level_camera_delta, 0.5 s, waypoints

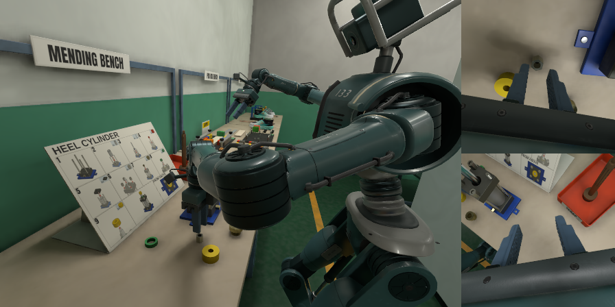R 14 121 939, -54 77 -33, -52 0 86, 49. L -65 376 529, 0 100 0, 36 0 93, 27. Base. Camera 430, 2 30 95, 100 -5 0

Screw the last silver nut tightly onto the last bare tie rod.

L499539500500500500500 B500500500
